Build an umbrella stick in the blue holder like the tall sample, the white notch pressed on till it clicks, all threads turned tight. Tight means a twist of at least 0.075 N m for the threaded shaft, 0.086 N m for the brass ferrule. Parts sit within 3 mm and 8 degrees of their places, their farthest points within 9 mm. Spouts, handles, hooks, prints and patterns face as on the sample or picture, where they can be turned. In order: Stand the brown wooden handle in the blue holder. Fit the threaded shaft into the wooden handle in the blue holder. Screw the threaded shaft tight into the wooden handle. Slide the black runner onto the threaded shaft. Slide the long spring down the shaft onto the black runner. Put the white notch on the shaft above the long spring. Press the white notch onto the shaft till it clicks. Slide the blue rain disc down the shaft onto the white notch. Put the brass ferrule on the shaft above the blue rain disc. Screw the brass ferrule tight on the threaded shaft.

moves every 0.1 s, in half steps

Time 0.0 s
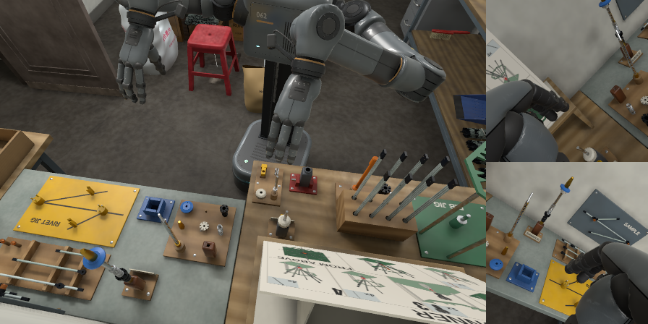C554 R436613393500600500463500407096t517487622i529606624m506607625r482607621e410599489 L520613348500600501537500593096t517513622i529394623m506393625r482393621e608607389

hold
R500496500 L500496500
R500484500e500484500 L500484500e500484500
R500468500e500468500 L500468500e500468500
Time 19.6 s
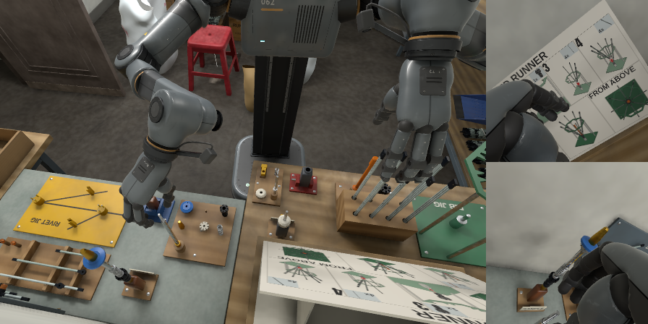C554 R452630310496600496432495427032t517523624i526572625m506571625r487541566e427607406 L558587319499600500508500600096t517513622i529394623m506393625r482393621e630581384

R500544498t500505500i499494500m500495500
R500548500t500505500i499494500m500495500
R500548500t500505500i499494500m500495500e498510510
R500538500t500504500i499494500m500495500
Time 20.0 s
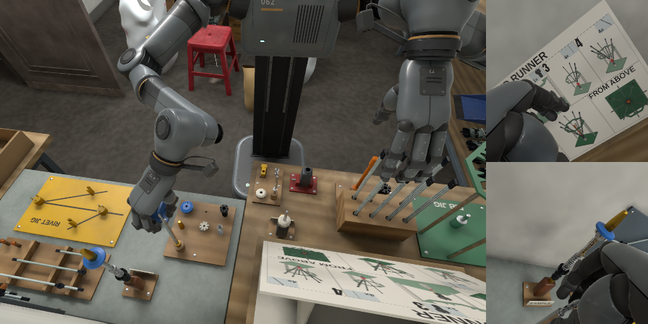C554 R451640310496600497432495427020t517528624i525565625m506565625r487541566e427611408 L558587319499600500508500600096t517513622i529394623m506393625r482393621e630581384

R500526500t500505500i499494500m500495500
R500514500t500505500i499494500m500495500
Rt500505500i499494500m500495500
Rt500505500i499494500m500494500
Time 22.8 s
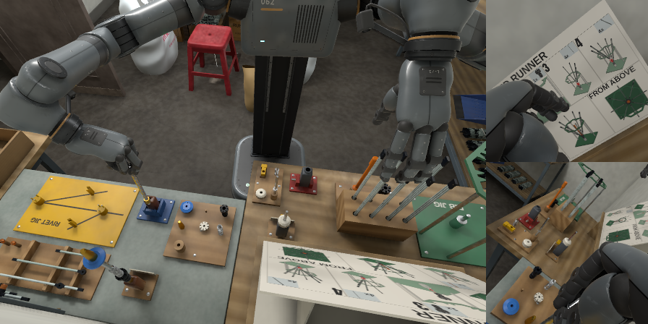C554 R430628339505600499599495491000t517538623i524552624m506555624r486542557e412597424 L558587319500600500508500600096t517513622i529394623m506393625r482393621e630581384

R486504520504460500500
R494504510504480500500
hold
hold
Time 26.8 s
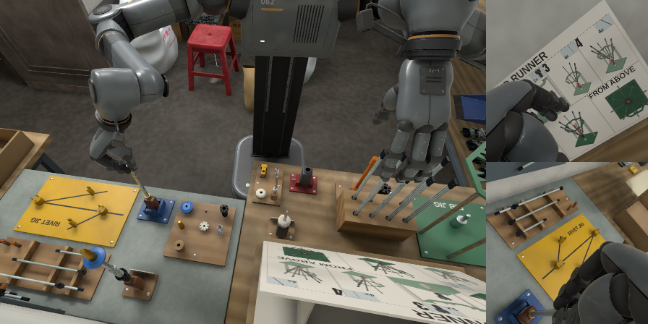C554 R427633341526596500404526501000t517537623i524550624m506556624r486542557e410593428 L558587319500600500508500600096t517513622i529394623m506393625r482393621e630581384

R502502504502616498500e511438456
R502502506502610500500t500513496i500499500m500493497e512442460
R502502504502596498500e512448468 Le500498498
R500502502500574498500e510464480
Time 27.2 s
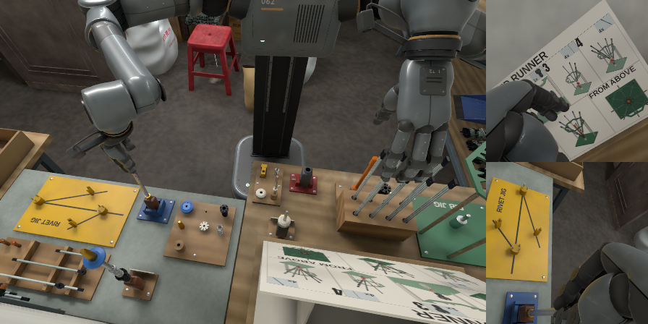C554 R427633341518597482432525569000t517537624i524550624m506556624r486542557e412580419 L558587319500600500508500600096t517513622i529394623m506393625r482393621e630581384

R500502502500540498500
R500502500
hold
hold
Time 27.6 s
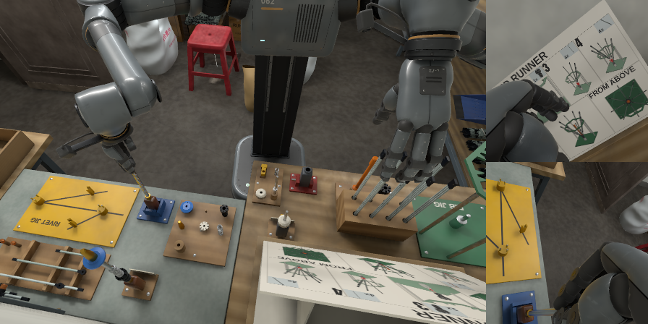C554 R427633342516597481440525576000t517537624i524550624m506556624r486542557e413578418 L558587319499600500508500600096t517513622i529394623m506393625r482393621e630581384

Rt500509497m500495498e500490502
Rt500502500i500499500m500499500
Rt500499500i500501500m500501500
R500502498498492500500t500499500i500502500m500502500e500490500
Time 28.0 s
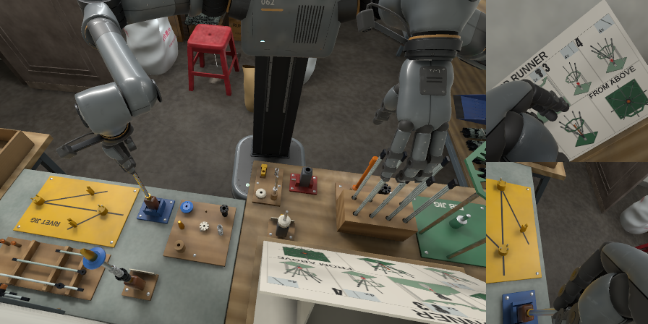C554 R427633341517597480439526575002t517535624i524550624m506556624r486542557e413576418 L558587319499600500508500600096t517513622i529394623m506393625r482393621e630581384

R500502498498468502500t500498500i500503500m500503500e496486510
R498500498498438502500t500498499i500504500m500503500
R498500498500414500500t500494499i501511500m500507500r500499502
R498498496500398500500t500496499m500505500r500499505
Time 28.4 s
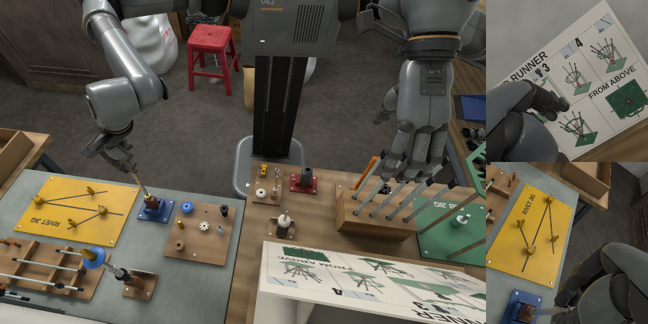C554 R427633341524597491410526535012t517532623i524558624m506562624r487542558e411574422 L558587319499600500508500600096t517513622i529394623m506393625r482393621e630581384

R500498496498394500500t500497500i501508501m500503500r500498506
R502498496498392500500r500499506
R502500496498390502500r500499505
R502500498498390502500t500501500
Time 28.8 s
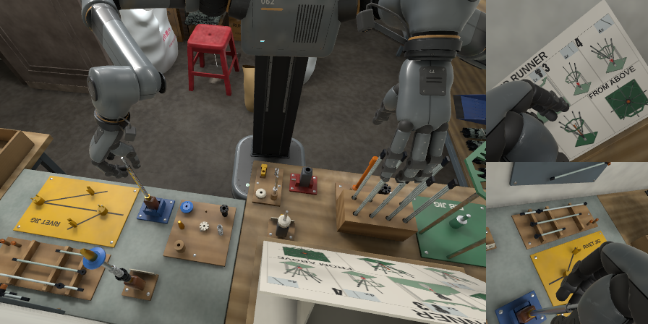C554 R427633341523597512413526457017t517530623i525563625m506563624r487540565e408571431 L558587319499600500508500600096t517513622i529394623m506393625r482393621e630581384

R504498498498392500500r500500502
R504498498498392500500r500500501
R504500498498392500500
R504498498498392500500
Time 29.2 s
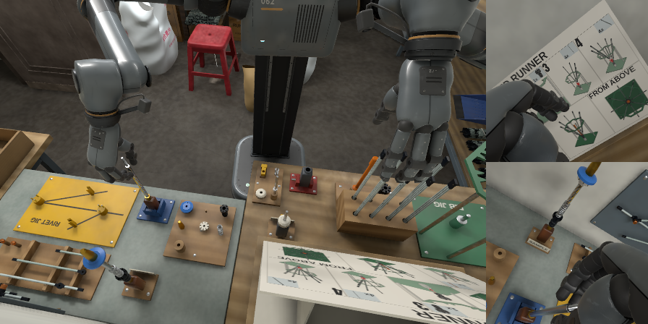C554 R428633341507596525473526407016t517531623i525563625m506563624r487540566e407568438 L558587319499600500508500600096t517513622i529394623m506393625r482393621e630581384

R504498500498394500500
R502500500498394500500
R504500502500392500500
R504500502500392502500e504510472
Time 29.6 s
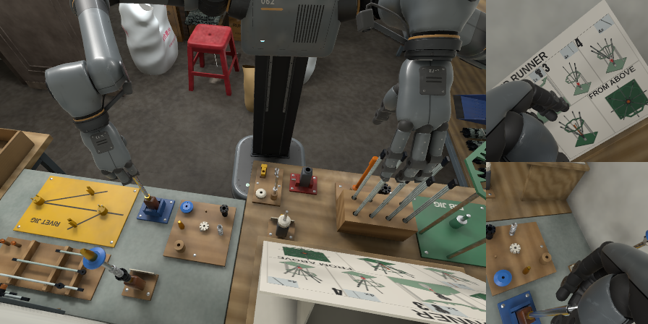C554 R428633341487596523549526417016t517531623i525563625m506563624r487540566e407569437 L558587319499600500508500600096t517513622i529394623m506393625r482393621e630581384

R504500502498390502500
R502500504498390502500
R500500506500392502500
R500500506500392502500
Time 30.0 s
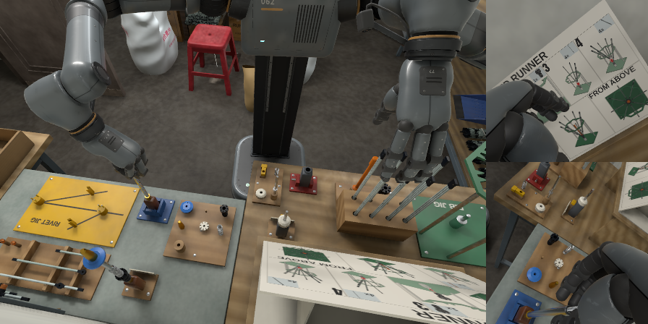C554 R428633341475597505594526480016t517531623i525563625m506563624r487540566e409574429 L558587319500600500508500600096t517513622i529394623m506393625r482393621e630581384

R500500504500390502500e517518450
R498500504500390502500
R498500504500392502500e519504458
R496502504500392502500
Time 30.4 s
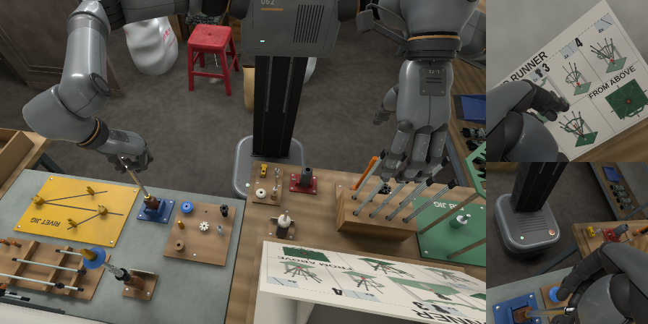C554 R428633342480597485579525556016t517531623i525563625m506563624r487540566e412576419 L558587319500600500508500600096t517513622i529394623m506393625r482393621e630581384

R496500502500390502500
R494500502500392502500
R494500502498392504500e506496488
R496500500498394502500
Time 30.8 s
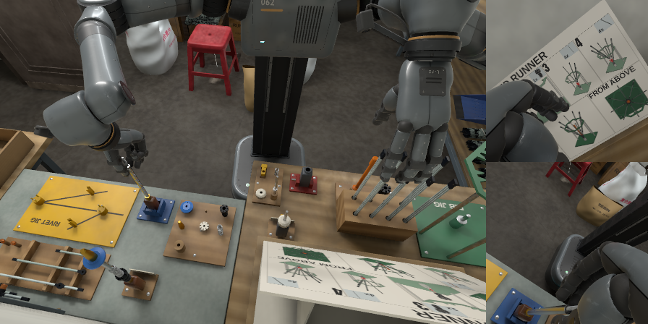C554 R427633341495597475521526594016t517531623i525563625m506563624r487540566e415577415 L558587319500600500508500600096t517513622i529394623m506393625r482393621e630581384

R496498500500406502500
R496498500500424502500
R498500500498456502500
hold
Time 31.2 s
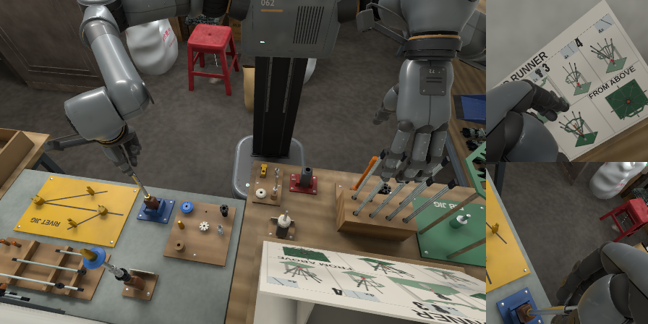C554 R427633341509597476467526591016t517531623i525563625m506563624r487540566e414577416 L558587319499600500508500600096t517513622i529394623m506393625r482393621e630581384

hold
hold
Rt500504500i499495500m500496500
hold
Ri499494499m500496500
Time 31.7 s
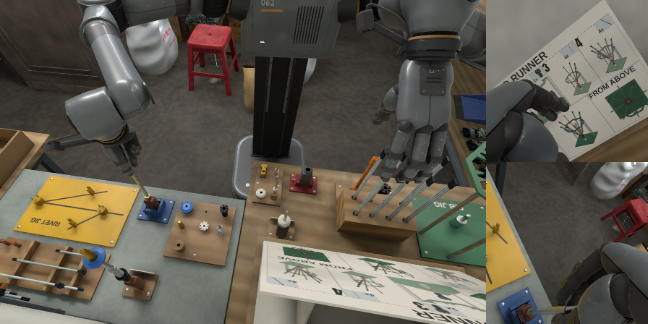C554 R427633341508597476468526591011t517533623i525560625m506561624r487540566e414577416 L558587319499600500508500600096t517513622i529394623m506393625r482393621e630581384

R500500500500502500500t500503500i499494499m500495500
Rt500503500i500495500
Rt500499500i500501500m500495500
Rm500495500
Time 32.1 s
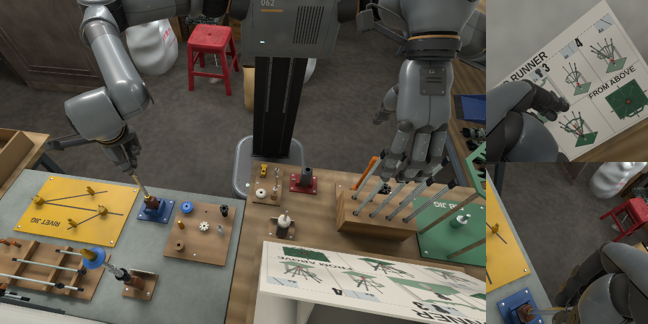C554 R427633341508597476469526591005t516534624i524556625m506556624r487540566e414577416 L558587319499600500508500600096t517513622i529394623m506393625r482393621e630581384

R500500500500506500500m500495500
R502500502500534498500t501505499i500496499m500500499
R504500502500566498500t501509498i499493499m500500498r500500497
R504500500502590500500t501508498i499494499m500501499
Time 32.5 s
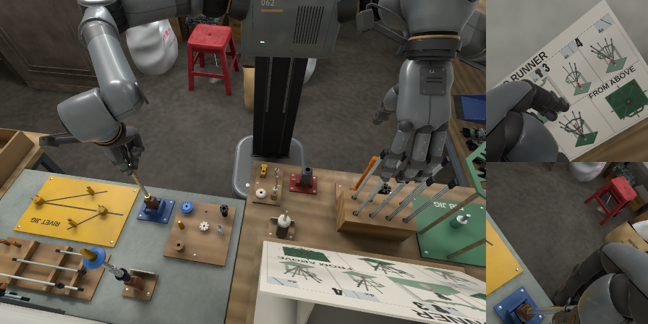C554 R427633342502597474493526596003t517535623i524556625m506553624r487540566e414578415 L558587319499600500508500600096t517513622i529394623m506393625r482393621e630581384

R504500500502606498500t501507498m500499499r500500497e500498500
R504500500500614498500t502508498i500494498m500498499r500500497
R504500500500616500500t502509498m500497499r500500497
R504500498502616498500t502511497i499494498e488490526
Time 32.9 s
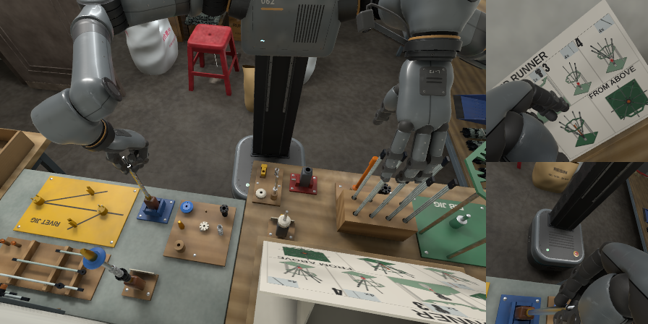C554 R428633342481596481567526569001t516536623i524555625m506553623r487540562e413578417 L558587319500600500508500600096t517513622i529394623m506393625r482393621e630581384

R502500496502614498500t503512496i499493497m500496498r500500497
R502498496500614498500
R500498496500614498500i499492497m500496498r500501497
R498498496500616498500
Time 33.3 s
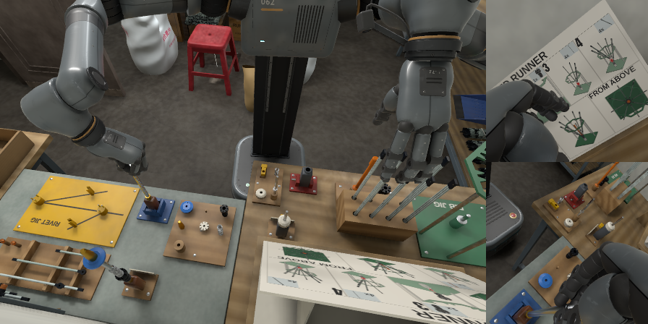C554 R428633341474597503596526493000t516537623i524555624m506553623r487540559e410574425 L558587319499600500508500600096t517513622i529394623m506393625r482393621e630581384

R498498496500616500500e487468550
R498500498500614500500r500501499
R498498498500614500500
R498500498500612500500
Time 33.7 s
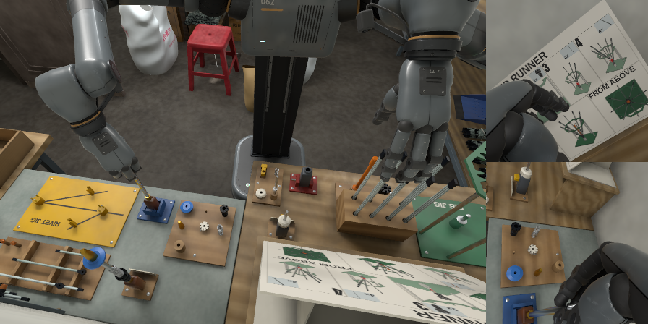C554 R428633341485596522555527421000t516537623i524555625m506552623r487542557e408569435 L558587319499600500508500600096t517513622i529394623m506393625r482393621e630581384

R496500498500610500500
R496500500500612500500
R496500500500614498500
R498500500500614498500
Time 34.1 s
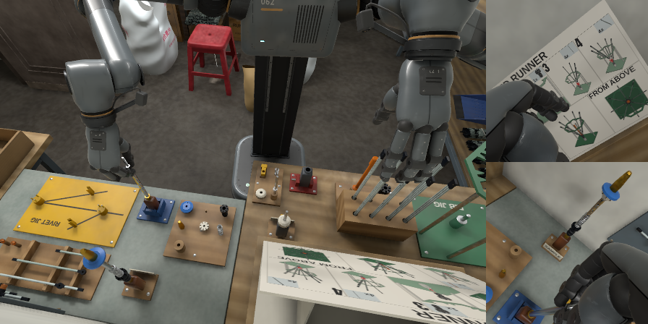C554 R427633341507596526477527406000t516537623i524555625m506552623r487542557e407567439 L558587319500600500508500600096t517513622i529394623m506393625r482393621e630581384

R498500502500616500500
R496500502502616500500
R496500502502616498500e509512456
R498500504502616500500
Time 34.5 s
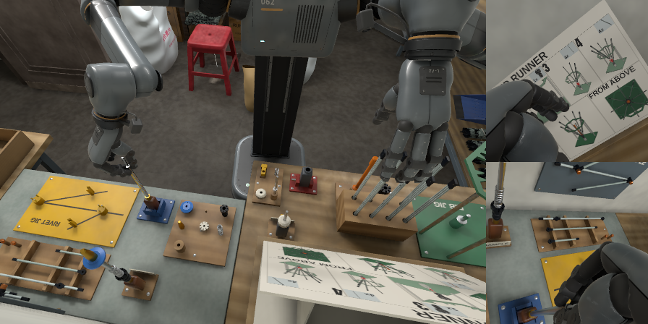C554 R427633341524596511413527458000t516537623i524555625m506552623r487542557e408570433 L558587319500600500508500600096t517513622i529394623m506393625r482393621e630581384

R500500506502616500500
R500500504502616498500
R502500504502614498500
R502500504504602498500e517512458
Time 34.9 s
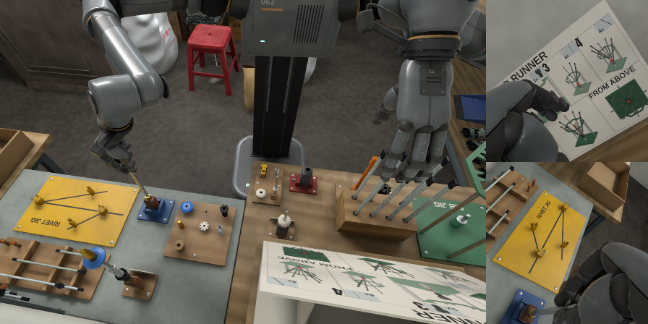C554 R427633341524596489412526540000t516537623i524555625m506552623r487542557e411574423 L558587319500600500508500600096t517513622i529394623m506393625r482393621e630581384

R504500504504586498500
R504500504502552500500
R502500502500518500500t502510497i499493498m500498499r500501499
Rt501508498i500494498m500499500
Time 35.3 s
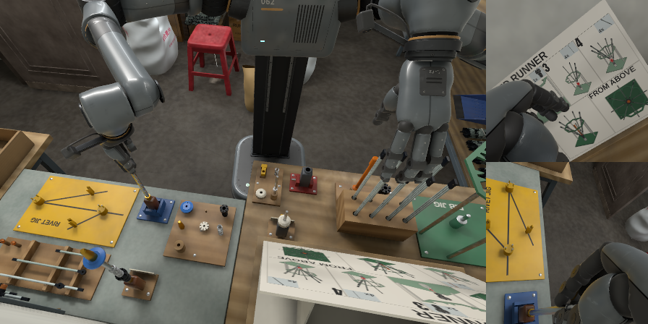C554 R427633341517597481436526572000t516537623i524555625m506552623r487542557e413575419 L558587319499600500508500600096t517513622i529394623m506393625r482393621e630581384

hold
hold
Rt502505498i500497499m500501500r500499502
Rt501499500i500503500m500506501r500499505
Rt501494500i501507500m500510501r500498509
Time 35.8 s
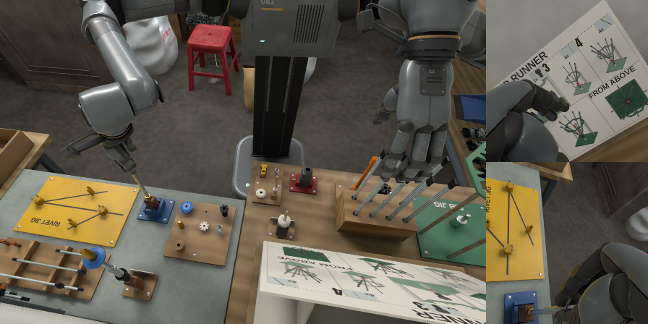C554 R427633341517597481435526572004t516536623i524557625m506556624r487542559e413575419 L558587319499600500508500600096t517513622i529394623m506393625r482393621e630581384

R500500500500496500500t501494500i501507499m500510501r500498508
R498500500500468500500i501507500r500499506
R498500498500436500500i500503500
R498500498498410500500
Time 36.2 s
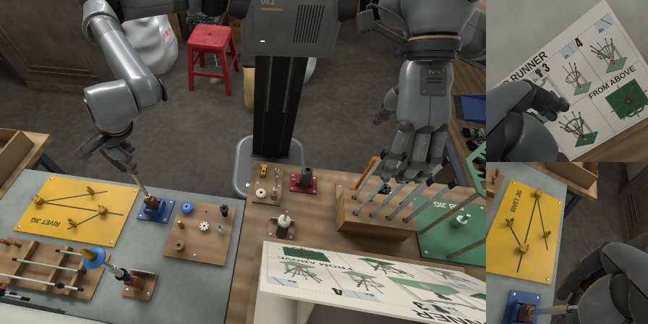C554 R427633341523597488416526547017t517531623i525564624m506564624r487540566e412575421 L558587319499600500508500600096t517513622i529394623m506393625r482393621e630581384

R498498496498394500500i500499500m500499500
R500498496498386502500m500499500e485478546
R502498496498386502500
R504498496498386500500
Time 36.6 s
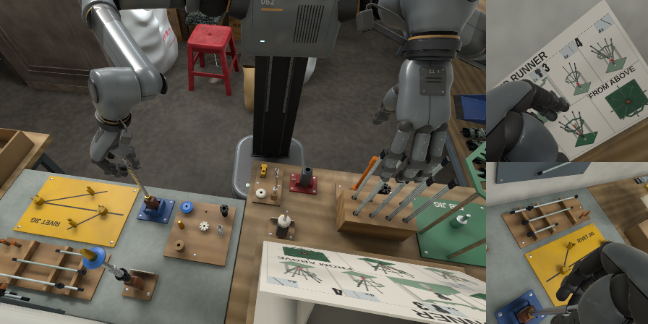C554 R427633341524597510410526466016t517530623i525563624m506563624r487540567e409571430 L558587319499600500508500600096t517513622i529394623m506393625r482393621e630581384

R504500496498386500500
R504498498498386500500
R504498498498384500500
R504498498498384500500
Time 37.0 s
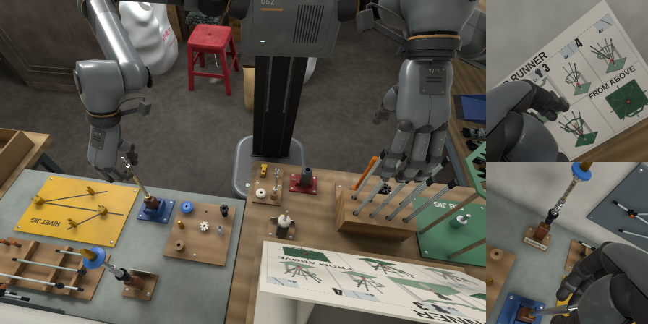C554 R428633341508596526469527409016t517530623i525563624m506563624r487540567e407568438 L558587319499600500508500600096t517513622i529394623m506393625r482393621e630581384

R504498498498386500500e500492508
R504498500498388500500
R504500502498390500500
R504500502498390500500
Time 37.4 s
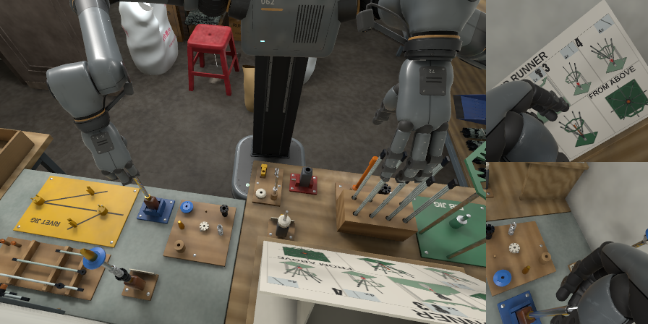C554 R428633341487596523548526416016t517530623i525563624m506563624r487540567e407568437 L558587319499600500508500600096t517513622i529394623m506393625r482393621e630581384

R502500502498386502500
R502500504500384502500e509520458
R502500506500384502500
R500500504500384502500
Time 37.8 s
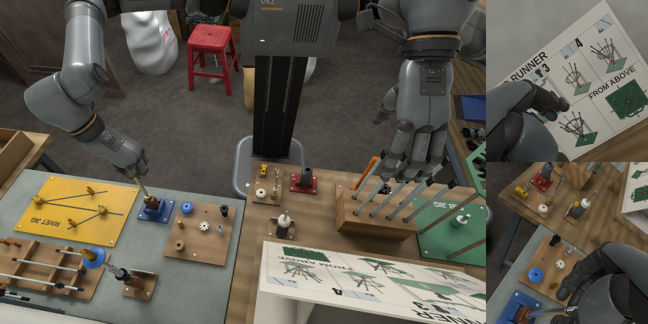C554 R428633341474597504595526483016t517530623i525563624m506563624r487540567e409573428 L558587319500600500508500600096t517513622i529394623m506393625r482393621e630581384

R498500504500384502500e519518448
R498500504500386502500
R498500504500386502500
R496500504500384502500
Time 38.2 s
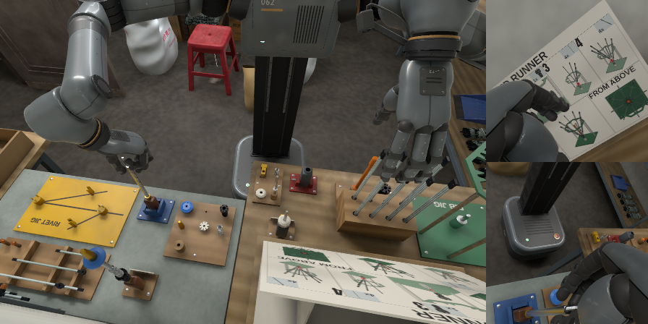C554 R428633341481597483574525563016t517530623i525563624m506563624r487540567e413577419 L558587319499600500508500600096t517513622i529394623m506393625r482393621e630581384

R494500504498384504500e512502474
R494500502498384504500
R494498502500386504500
R494500500500398502500
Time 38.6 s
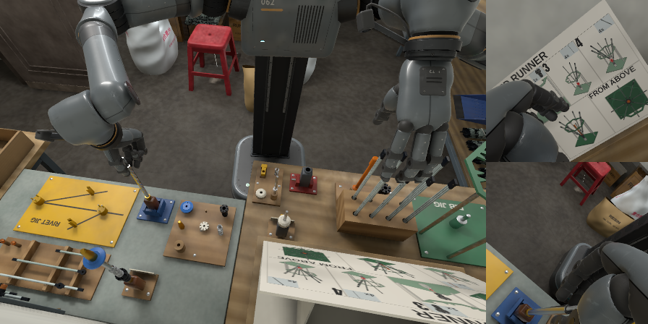C554 R427633342500597474500526597016t517530623i525563624m506563624r487540567e415578415 L558587319499600500508500600096t517513622i529394623m506393625r482393621e630581384

R496500498500414502500
R498500500500446502500
R500500502500478500500
hold
